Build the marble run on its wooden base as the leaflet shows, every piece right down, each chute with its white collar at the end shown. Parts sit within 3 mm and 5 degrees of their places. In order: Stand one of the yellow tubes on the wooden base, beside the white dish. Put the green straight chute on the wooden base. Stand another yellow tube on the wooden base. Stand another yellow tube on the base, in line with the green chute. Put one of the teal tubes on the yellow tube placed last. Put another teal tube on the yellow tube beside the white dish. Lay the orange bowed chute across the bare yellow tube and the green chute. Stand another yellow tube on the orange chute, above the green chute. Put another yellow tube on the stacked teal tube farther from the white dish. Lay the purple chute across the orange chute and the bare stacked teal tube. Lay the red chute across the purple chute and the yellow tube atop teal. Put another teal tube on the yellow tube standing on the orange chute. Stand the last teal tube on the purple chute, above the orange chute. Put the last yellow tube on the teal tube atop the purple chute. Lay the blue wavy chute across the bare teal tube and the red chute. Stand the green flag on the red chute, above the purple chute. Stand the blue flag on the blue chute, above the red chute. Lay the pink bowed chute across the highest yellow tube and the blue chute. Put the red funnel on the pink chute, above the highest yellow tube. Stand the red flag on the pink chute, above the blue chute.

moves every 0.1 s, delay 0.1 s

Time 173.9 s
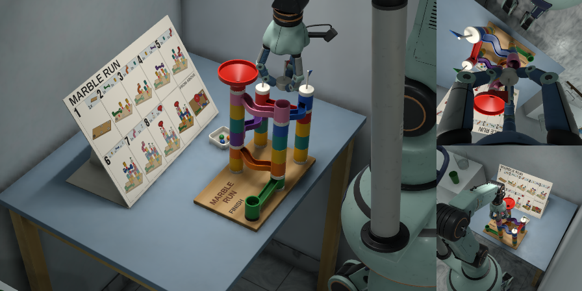C541 R533726559500600501450501414028t500477645i519511645m482511645e600619527

hold
R501500500
hold
hold
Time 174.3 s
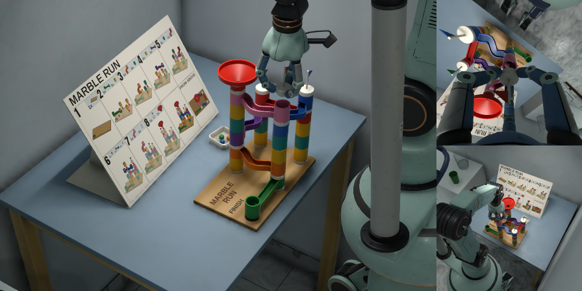C541 R533728558500600500450500413028t500477645i519511645m482511645e600619527

hold
R499507500500502499500
R499513499500504498500
R499514499500503498500t500525487i467482475m533484476
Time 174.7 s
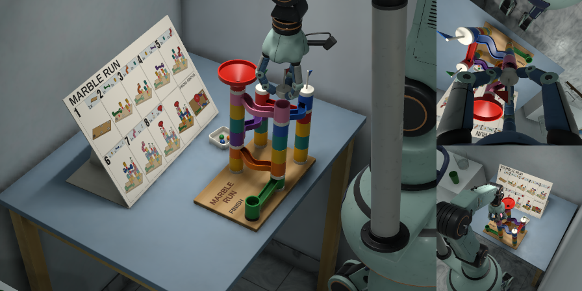C541 R533731558502600500447501415028t500477645i519511645m482511645e597618529

R500512499
R501510500
R501508500
R500506500
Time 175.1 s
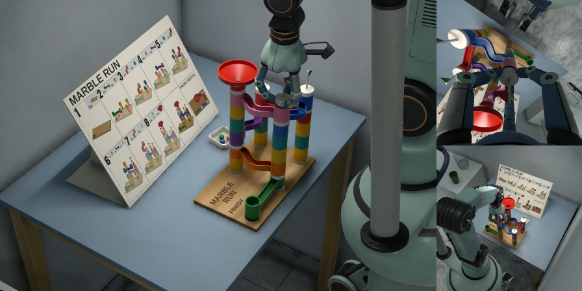C541 R533735557503600500446502416028t500478645i519511645m482511645e595618530

R499505500
R500504500
R500503500
hold
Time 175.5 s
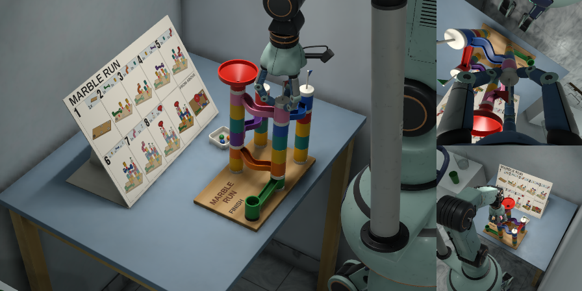C541 R533736557503600500447502416028t500478645i519512645m482511644e593618531

hold
R500501500t500519491i473485482m527487483
Rt500507498i490494496m510495496
R500501500t500499500i501500500m499500500
Rt500497500i502502500m498501500
R500501500t500495500i504502500m496502500
R500499500t500493501i506504501m493504501
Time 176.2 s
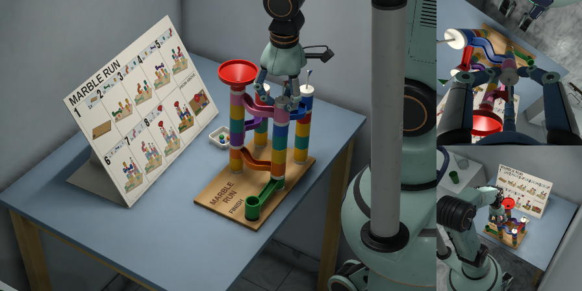C541 R533736557503600500447502416033t500475645i521513645m480512645e593618531

R500492500t500493501i507504501m492504501
R500482500t500496501i505502501m495503501
R499470500
R497460500m499501501
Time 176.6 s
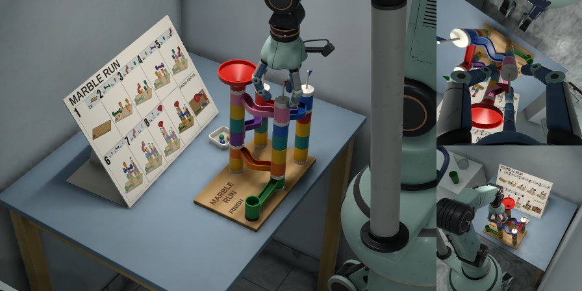C541 R533731557502600500446502416047t500468646i528516646m473516646e596618530

R493455501500500501500
R487454502
R478458503500500501500
R469463504
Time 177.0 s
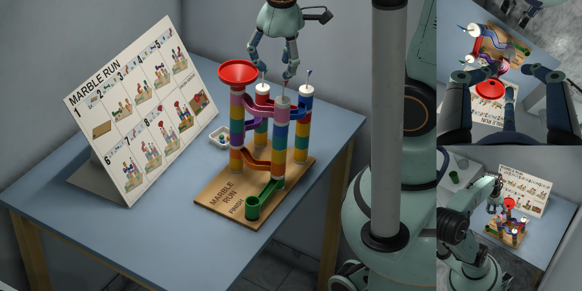C541 R528711558501600501446501416048t500468646i528516646m472516647e604619527

R464473505
R464483505499500500500
R472490504
R482493503
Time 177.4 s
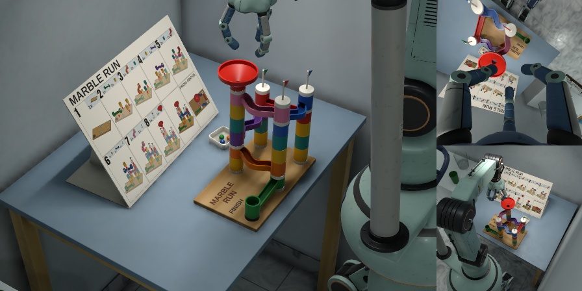C541 R514701560501600500446500416048t500468646i528516646m472516647e595618531

R492497501
hold
R500500500
hold
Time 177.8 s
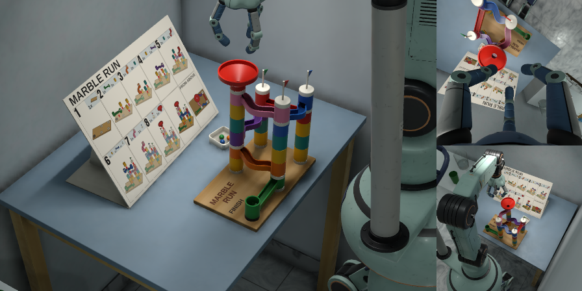C541 R510700560501600500446500416048t500468646i528516646m472516647e591618533

hold
hold
hold
hold
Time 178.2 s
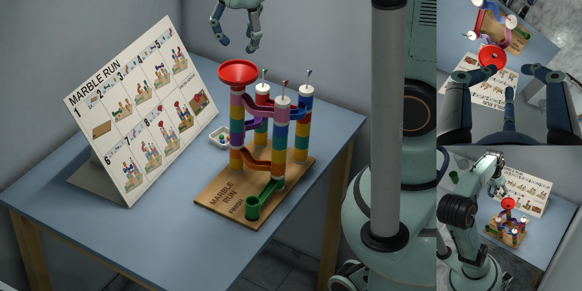C541 R510700560500600500446500416048t500468646i528516646m472516647e591618533

hold
hold
hold
hold
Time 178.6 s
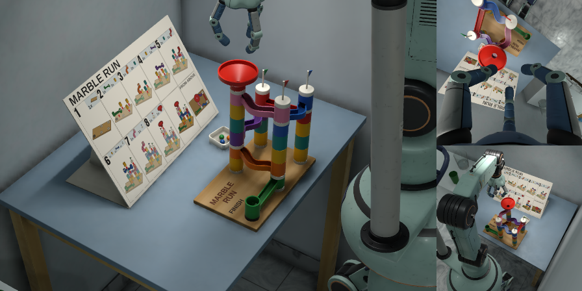C541 R510700560500600500446500416048t500468646i528516646m472516647e591618533

done
